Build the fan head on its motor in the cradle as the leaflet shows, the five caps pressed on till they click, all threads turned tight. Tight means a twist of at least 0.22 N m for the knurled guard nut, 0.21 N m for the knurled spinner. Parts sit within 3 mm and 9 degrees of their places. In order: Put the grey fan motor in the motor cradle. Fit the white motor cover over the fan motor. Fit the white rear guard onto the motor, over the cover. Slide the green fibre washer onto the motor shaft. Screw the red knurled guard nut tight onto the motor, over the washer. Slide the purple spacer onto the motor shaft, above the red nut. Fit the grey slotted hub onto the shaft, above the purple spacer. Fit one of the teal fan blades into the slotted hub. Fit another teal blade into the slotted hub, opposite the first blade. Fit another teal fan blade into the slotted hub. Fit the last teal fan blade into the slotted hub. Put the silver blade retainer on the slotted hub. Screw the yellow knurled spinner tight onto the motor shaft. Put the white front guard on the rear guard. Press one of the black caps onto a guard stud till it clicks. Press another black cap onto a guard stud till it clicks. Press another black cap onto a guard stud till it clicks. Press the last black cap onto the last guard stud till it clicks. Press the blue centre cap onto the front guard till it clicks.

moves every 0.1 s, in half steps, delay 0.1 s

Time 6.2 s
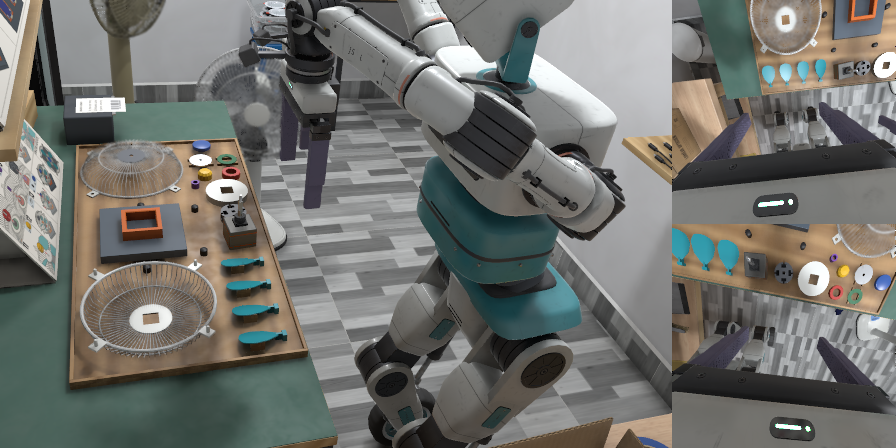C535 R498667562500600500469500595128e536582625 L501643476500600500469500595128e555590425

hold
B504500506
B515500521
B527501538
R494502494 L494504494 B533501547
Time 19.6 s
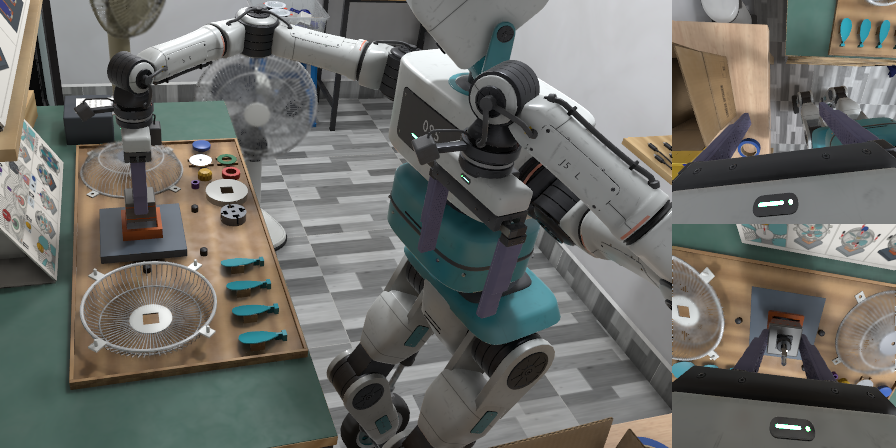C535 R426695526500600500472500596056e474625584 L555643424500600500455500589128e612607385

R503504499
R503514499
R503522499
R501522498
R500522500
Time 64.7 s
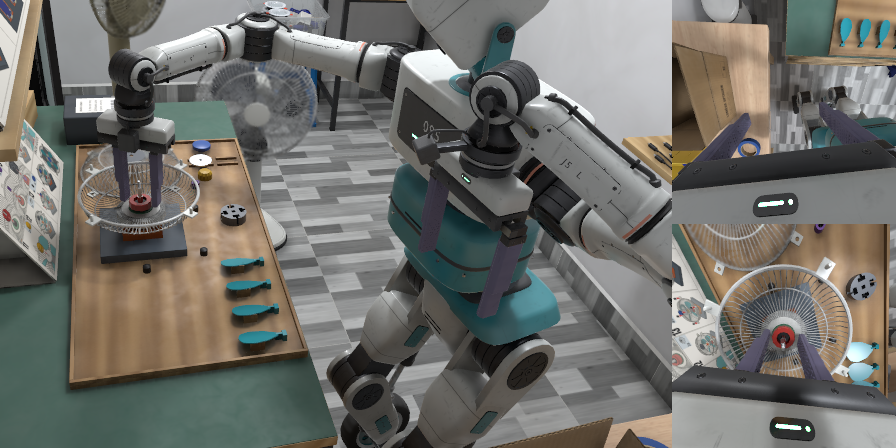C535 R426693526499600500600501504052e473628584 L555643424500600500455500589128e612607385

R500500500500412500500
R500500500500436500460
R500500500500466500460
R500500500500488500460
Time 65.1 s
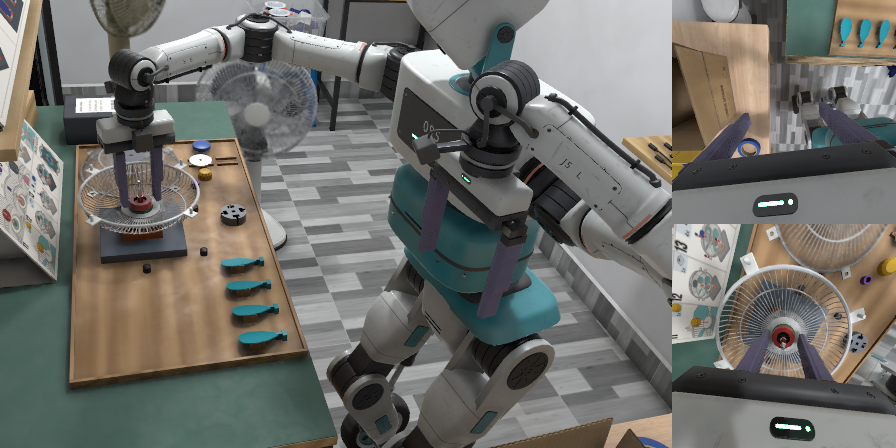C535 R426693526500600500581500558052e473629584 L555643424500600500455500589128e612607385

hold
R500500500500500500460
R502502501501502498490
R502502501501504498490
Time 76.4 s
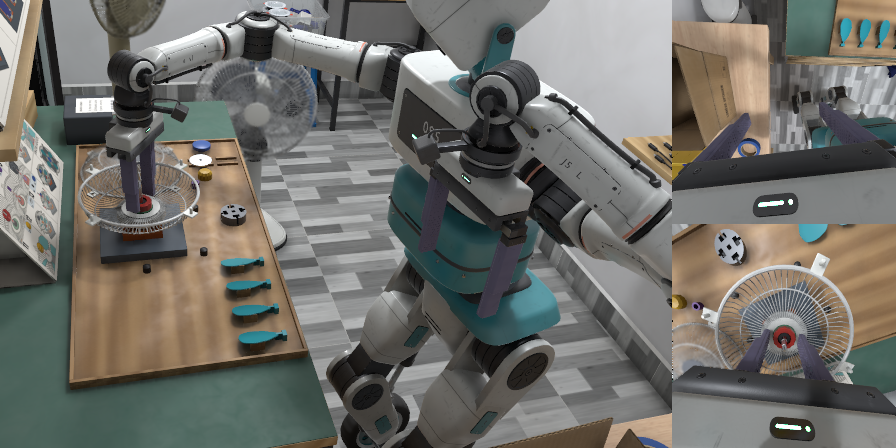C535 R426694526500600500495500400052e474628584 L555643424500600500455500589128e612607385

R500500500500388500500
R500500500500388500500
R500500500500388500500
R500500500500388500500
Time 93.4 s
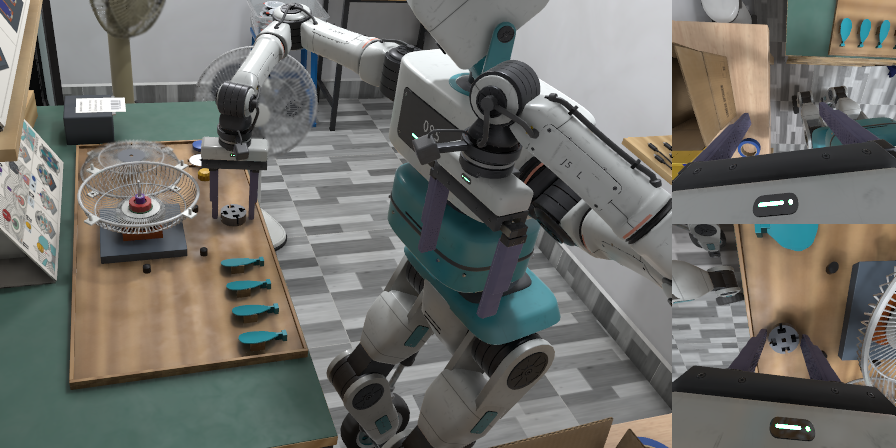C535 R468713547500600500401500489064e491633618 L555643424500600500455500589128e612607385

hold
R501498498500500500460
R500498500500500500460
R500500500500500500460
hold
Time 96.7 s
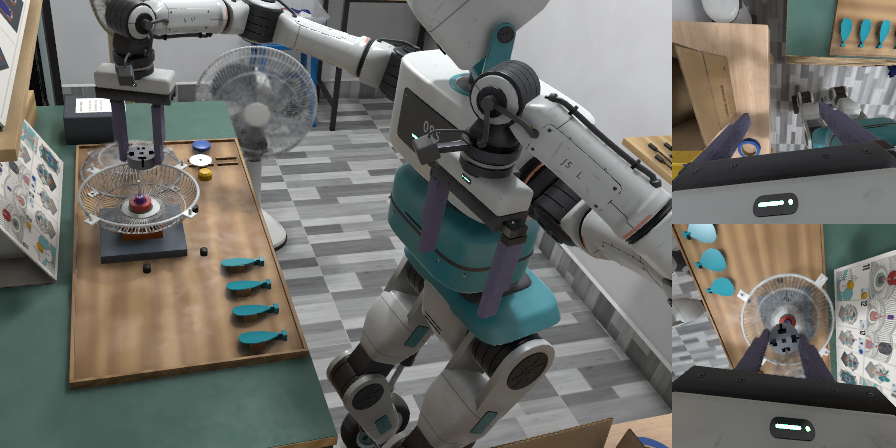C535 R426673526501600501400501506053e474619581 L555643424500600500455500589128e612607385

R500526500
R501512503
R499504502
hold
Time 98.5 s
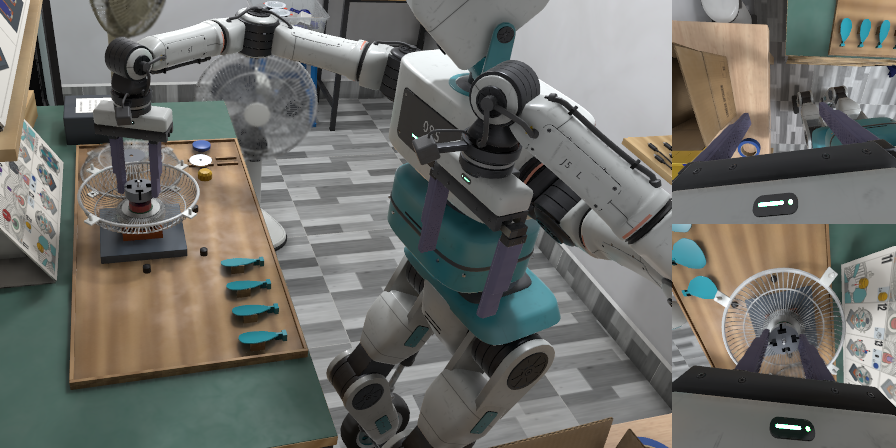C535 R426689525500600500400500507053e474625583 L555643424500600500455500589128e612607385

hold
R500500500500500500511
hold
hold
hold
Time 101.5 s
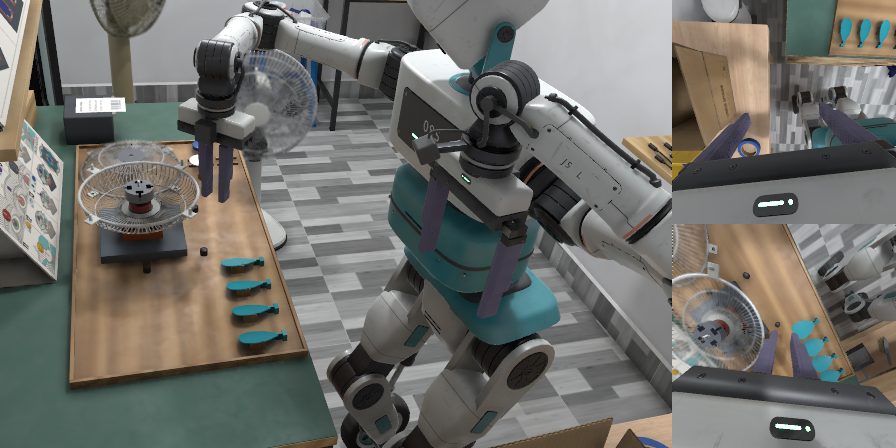C535 R465682516500600499597500477024e475625590 L555643424500600500455500589128e612607385

R539512491501410498500e498504496
R539512491500410500500e499500494
R539514491500410500500
R540514490501410498500
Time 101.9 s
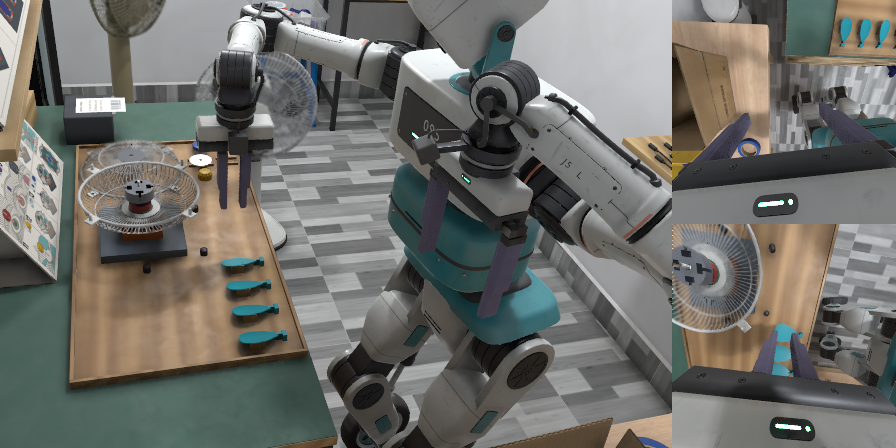C535 R474684514499600500590500543024e475626589 L555643424500600500455500589128e612607385

R540518490501412498500
R539524491500412500500
R536532492500410500500
R534538491501410498500e496514488
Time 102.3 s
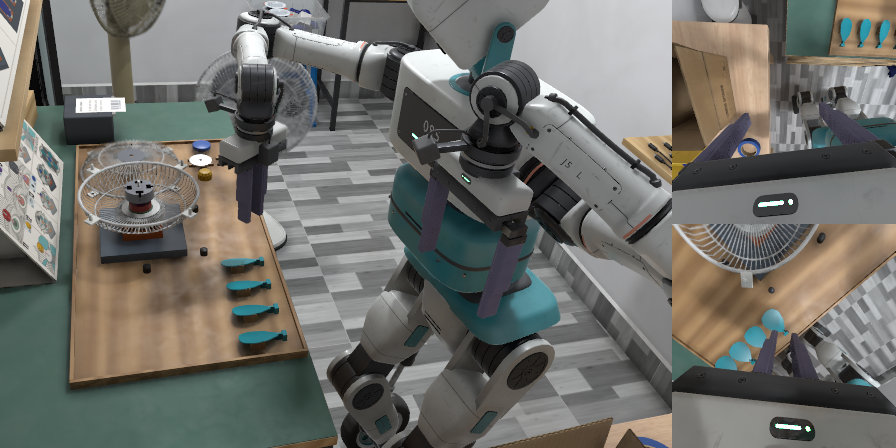C535 R482690512500600500543500590024e474629587 L555643424500600500455500589128e612607385

R529548492501412498500e495520492
R522554495500416500500e499524494
R513550499500434500500
R506538499500454500500
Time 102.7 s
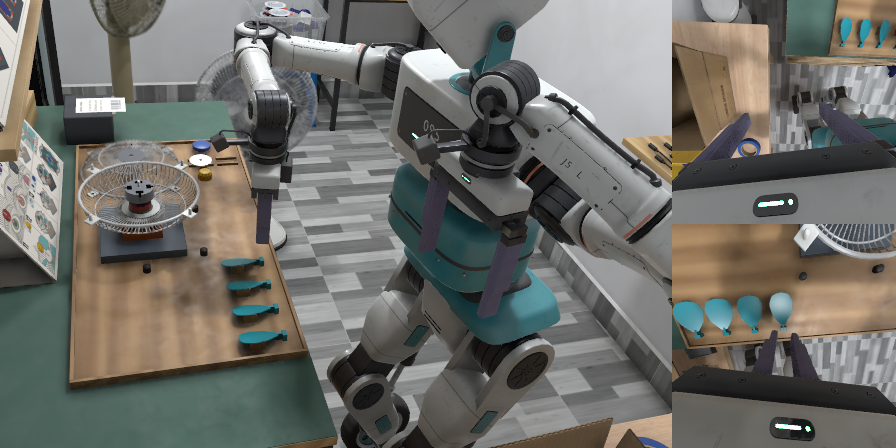C535 R487700511500600500485500599024e474634585 L555643424500600500455500589128e612607385

R501522498500474500500
R500510500
R500502500500498500500
R500500500
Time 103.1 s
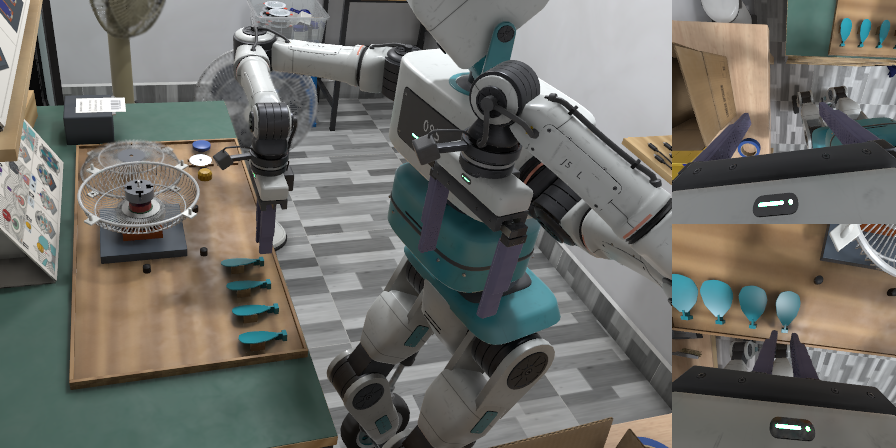C535 R488703511500600500473500596024e474635585 L555643424500600500455500589128e612607385

hold
hold
hold
R499520502
R499540502
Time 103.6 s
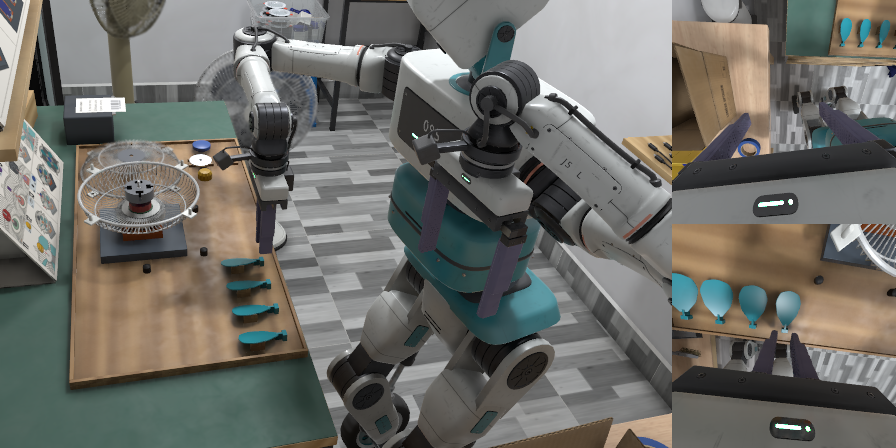C535 R487705511500600500473500596024e474636585 L555643424500600500455500589128e612606385

R499542502
R500530500498500499500
R500516500
R500508500
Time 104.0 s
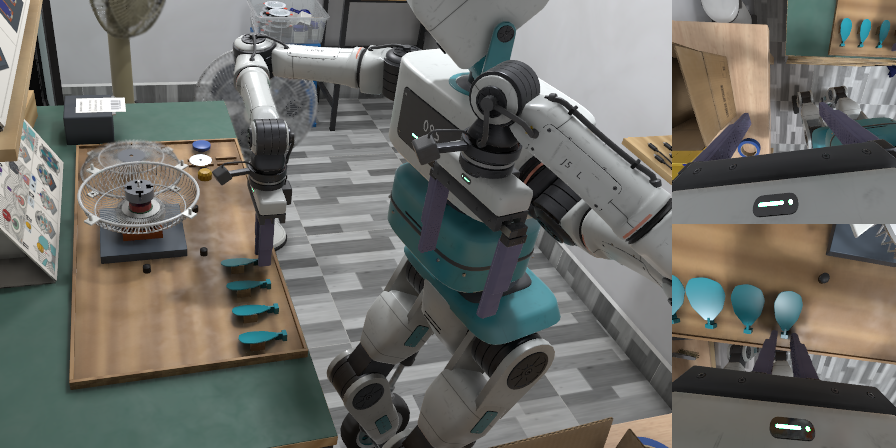C535 R487712511500600500473500596024e474639585 L555643424500600500455500589128e612606385

hold
hold
R500500500500500500476
hold
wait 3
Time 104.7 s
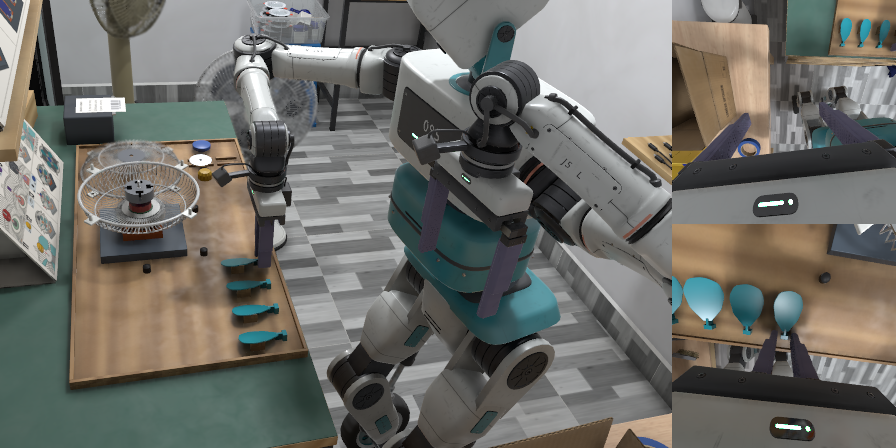C535 R487712511500600500473500596016e474640585 L555643424500600500455500589128e612607385

hold
hold
hold
R500468500
R500436500
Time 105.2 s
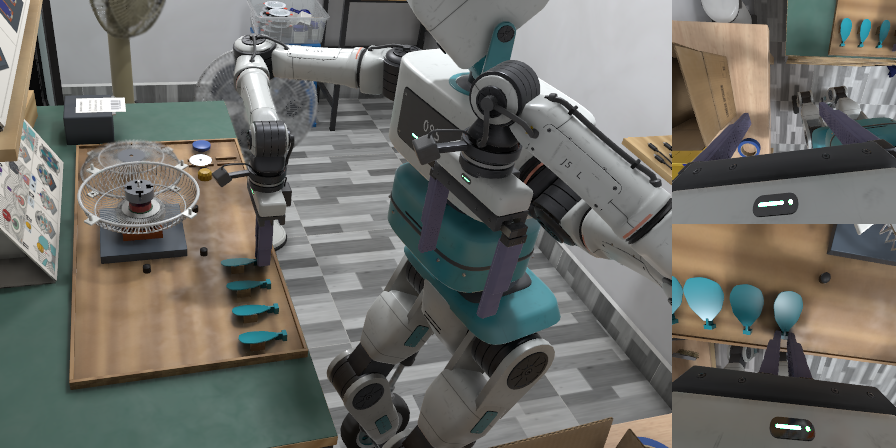C535 R487707511500600499473501596013e474639585 L555643424500600500455500589128e612607385

R500410500
R494398501
R475400506e502446504
R456410510e505452508
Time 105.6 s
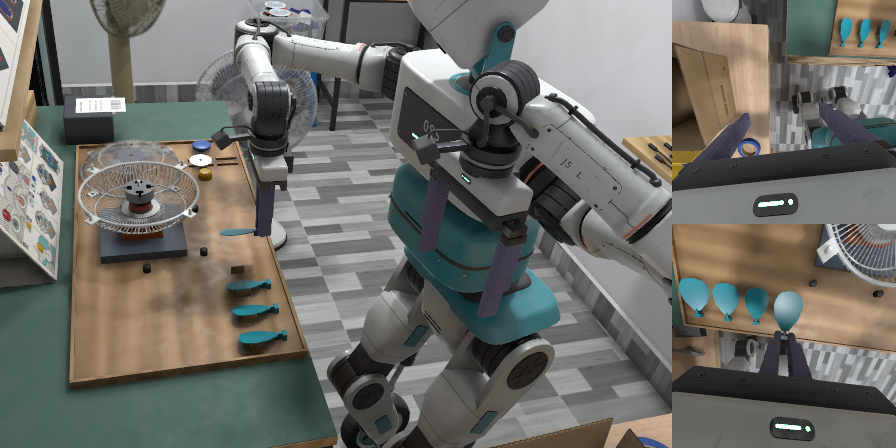C535 R484687512500600500473500596013e474629586 L555643424500600500455500589128e612607385

R432428514e505472510
R413446518e506482513
R401458522
R396462522
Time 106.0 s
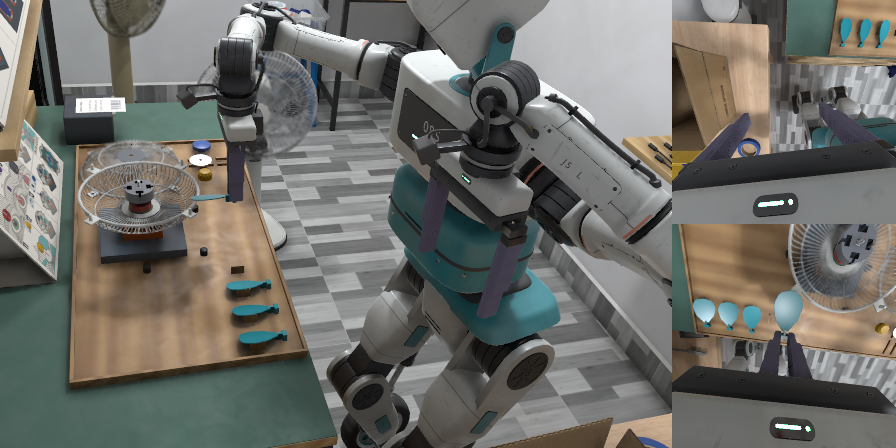C535 R467676515501600500473501596013e475624589 L555643424500600500455500589128e612607385

R396466522
R396466522
R396466519
R396470519e497474472
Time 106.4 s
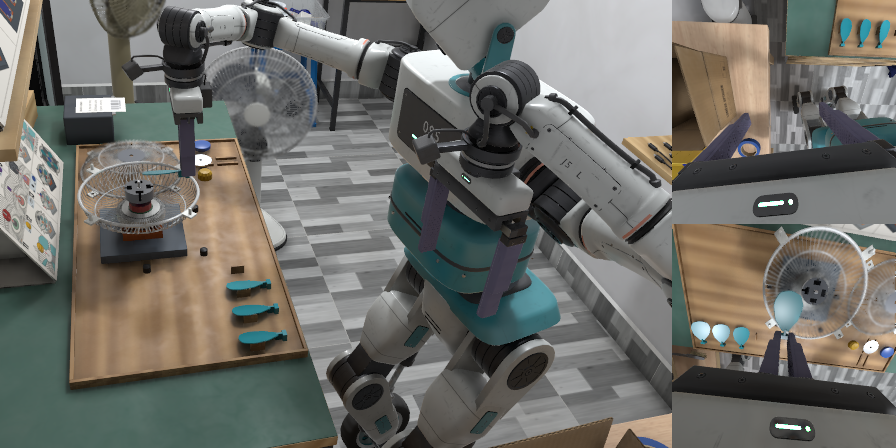C535 R445668520502600499473501596013e475621586 L555643424500600500455500589128e612607385

R400480519e497468467
R406494518e496480465
R425530514
R446562511
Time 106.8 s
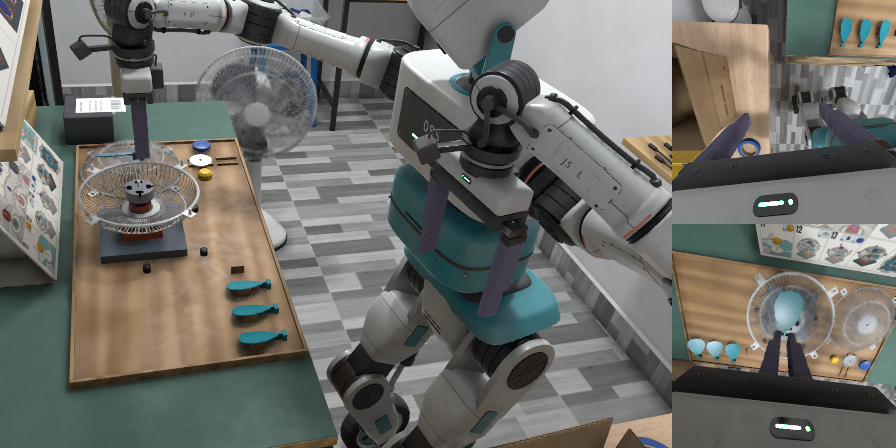C535 R426667524502600499473501596013e474618578 L555643424500600500455500589128e612607385

R472568506501498503500
R492554502
R500532500
R500514500
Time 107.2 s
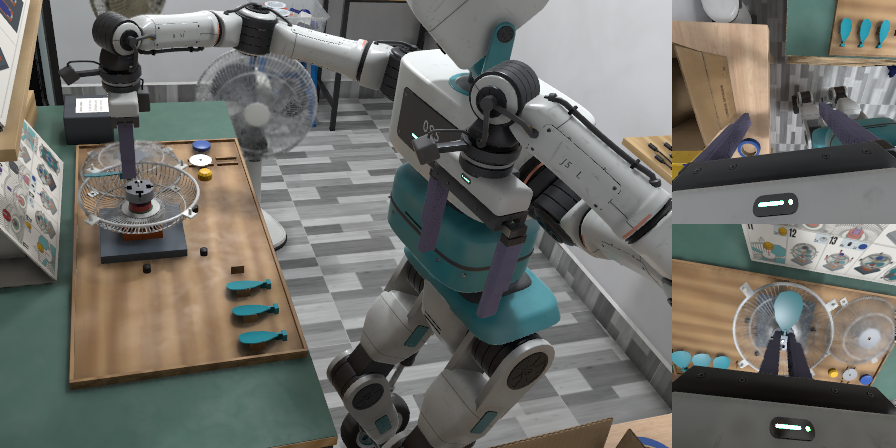C535 R422679524500600500472500596013e473623579 L555643424500600500455500589128e612607385

hold
hold
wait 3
R498510499
R498518499
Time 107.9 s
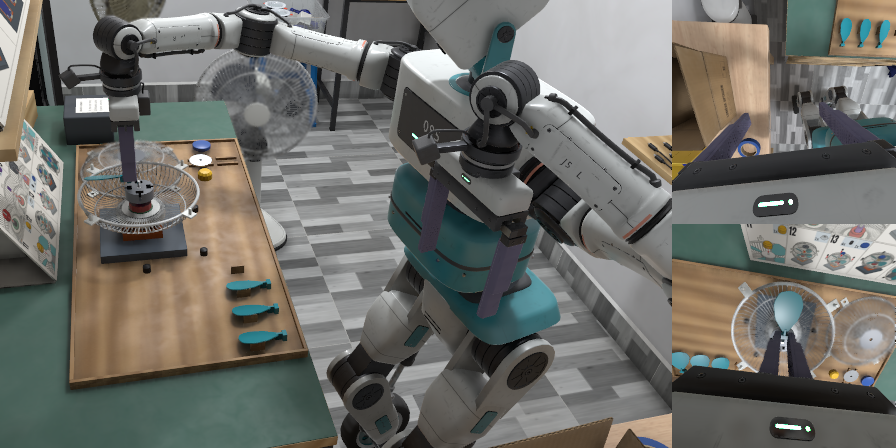C535 R422680524500600500472501596013e473623579 L555643424500600500455500589128e612607385

R500524500
R500524500
R500518500
R500508500
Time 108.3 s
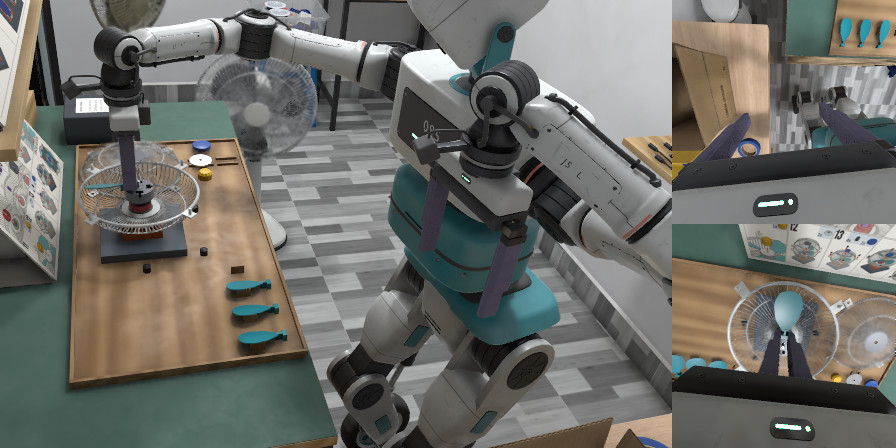C535 R422685524500600500472500596013e473626579 L555643424500600500455500589128e612607385

hold
hold
R500500500500502500510
R500500500500500500509
R500500500500500500500
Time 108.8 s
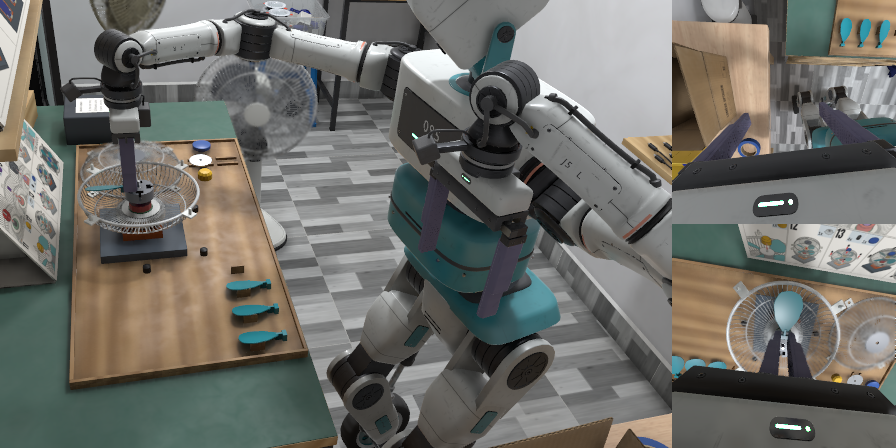C535 R422685524500600500473500596013e473626579 L555643424500600500455500589128e612607385

hold
R500496500
R500472500
R503446499
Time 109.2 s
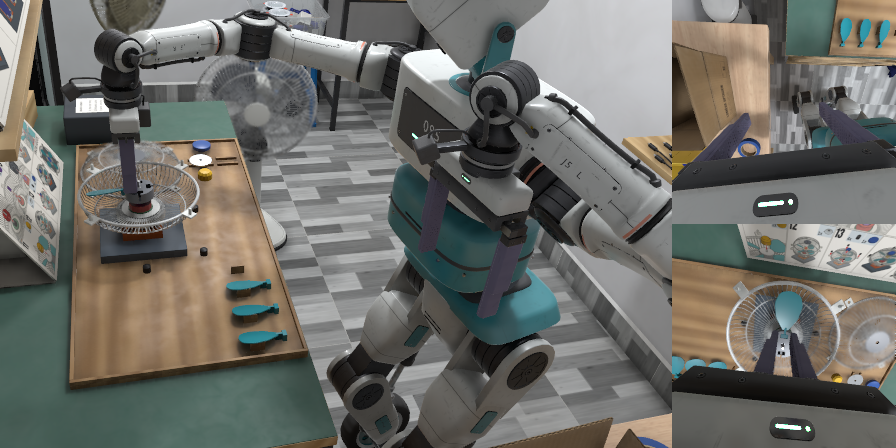C535 R422684524501600500473500596022e473625579 L555643424500600500455500589128e612607385

R516436494
R533446485500500500503
R559476474
R582506464
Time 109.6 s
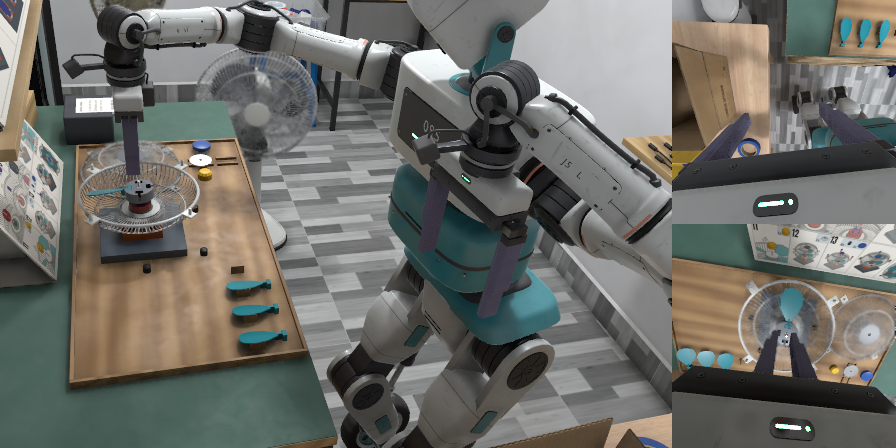C535 R429672521500600499473501596022e473621580 L555643424500600500455500589128e612607385

R593522462
R594526460
R595526459
R597526460e499500494
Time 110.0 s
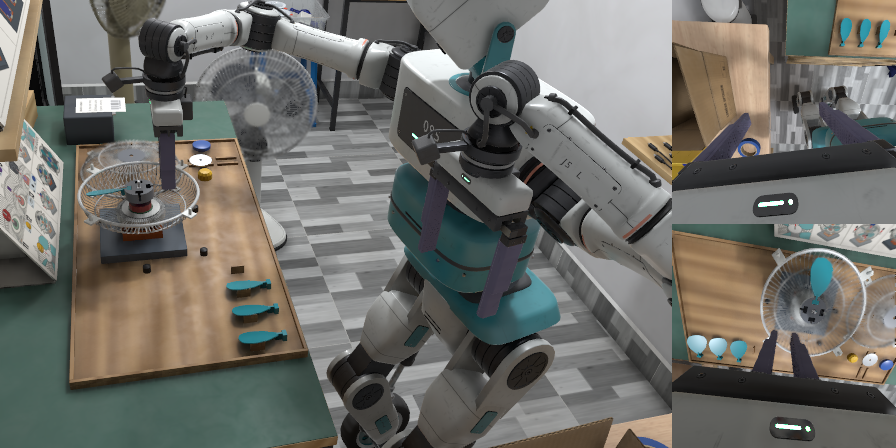C535 R447676514499600500473500596025e474623583 L555643424500600500455500589128e612607385

R595526459
R595526459
R595526459
R595526459
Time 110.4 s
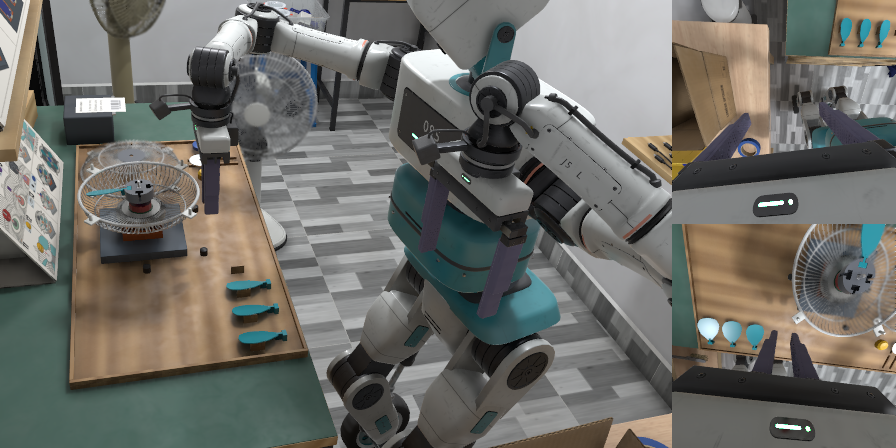C535 R468682505500600500473500596025e473623579 L555643424500600500455500589128e612607385

R591530461
R584540465501500498500
R568558472
R549572479
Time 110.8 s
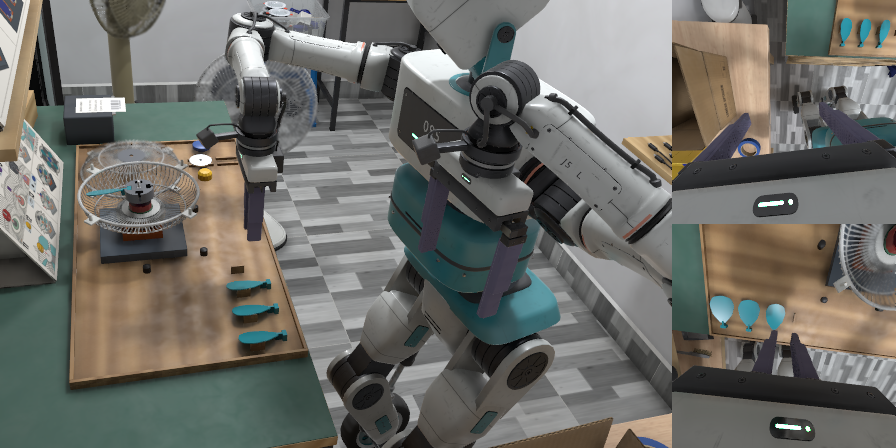C535 R487690497500600500473500596025e471627569 L555643424500600500455500589128e612607385

R529566488
R513550494
R503528499
R500512500
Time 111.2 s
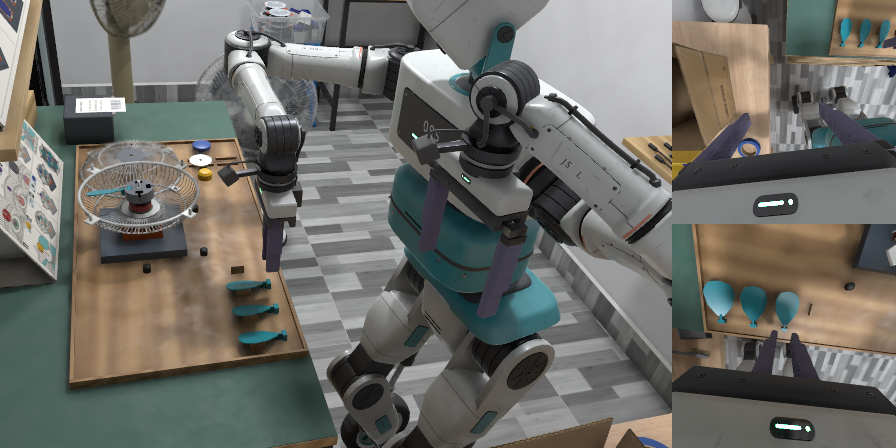C535 R492703495500600500473500596025e471632567 L555643424500600500455500589128e612607385

hold
hold
hold
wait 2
R500520500499502502500
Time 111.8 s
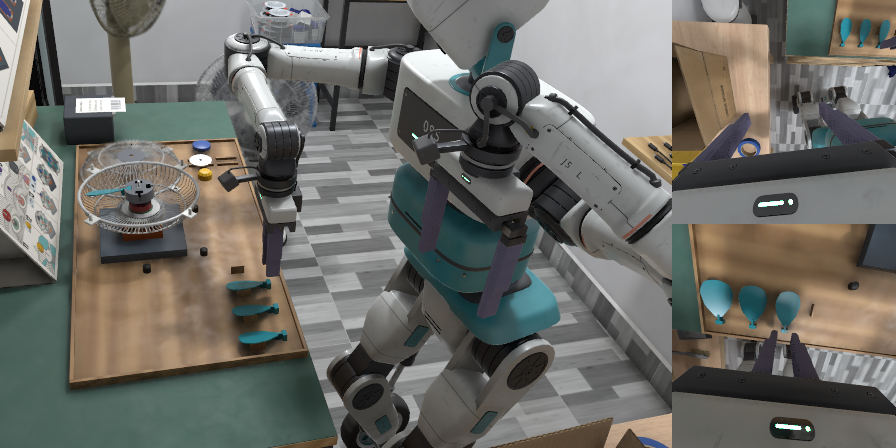C535 R492703495500600500473500596025e471633567 L555643424500600500455500589128e612607385

R500540500
R502540501500502500500
R500530500
R500518500e500502500
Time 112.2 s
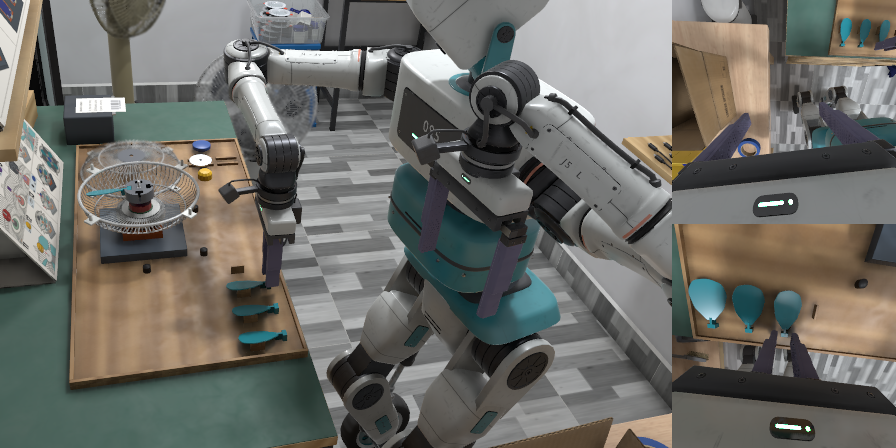C535 R492711495500600500474500597025e471636567 L555643424500600500455500589128e612607385

R500508500
hold
hold
R500500500500500500475
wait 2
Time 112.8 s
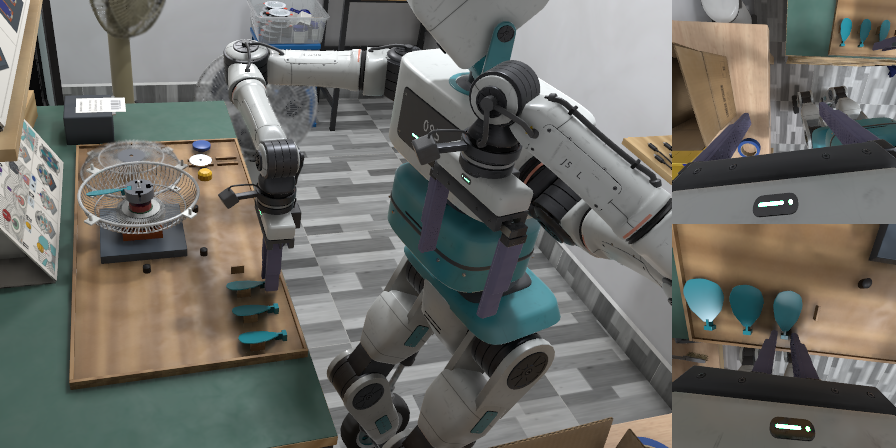C535 R492712495500600500474500597025e471636567 L555643424500600500455500589128e612607385

hold
hold
hold
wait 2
R500470500500504500500
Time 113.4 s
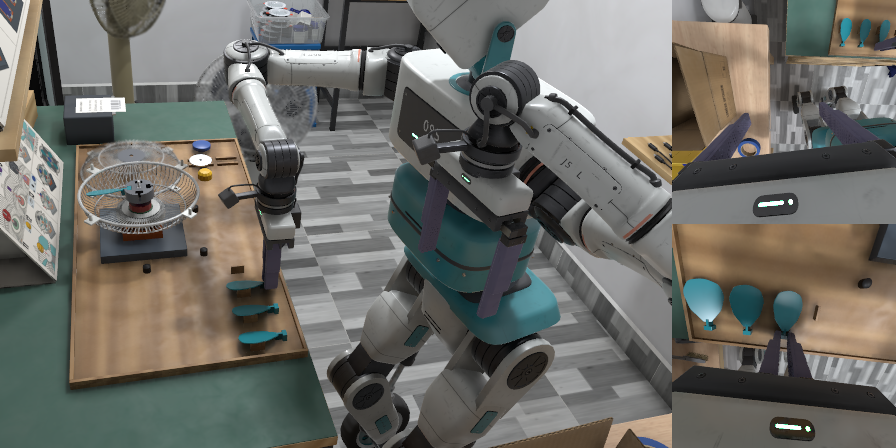C535 R492712495500600500474500597013e471636567 L555643424500600500455500589128e612606385

R499436502500514500500
R486414508500540500500
R470408517500568500500
R452420524500586500500
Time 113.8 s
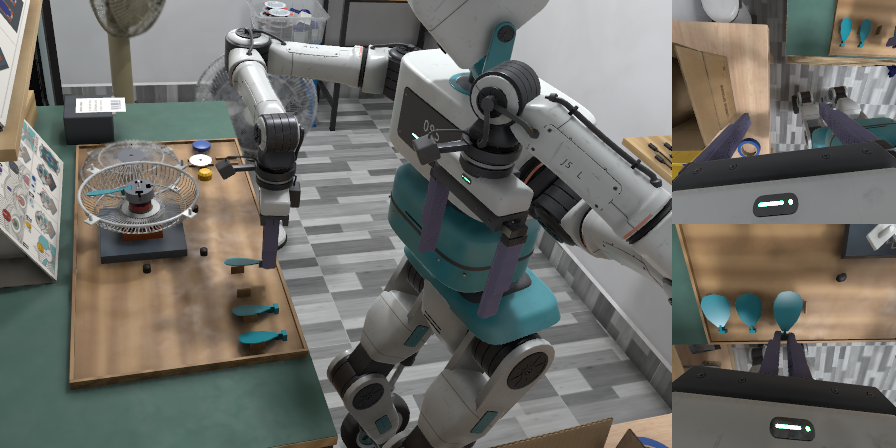C535 R489695496499600499503501600013e471628570 L555643424500600500455500589128e612606385

R440440531501592498500
R434458534501594498500e507474538
R433470535500594500500
R434476534502594501500
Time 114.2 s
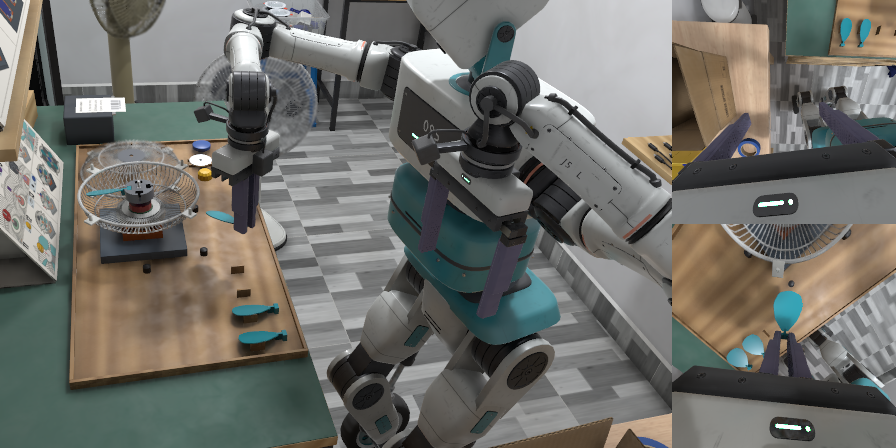C535 R475685503500600500567500574013e473623579 L555643424500600500455500589128e612607385

R435476532502594501500
R436476533501594503500
R436478533501594503500
R436476533500594500500e507484519
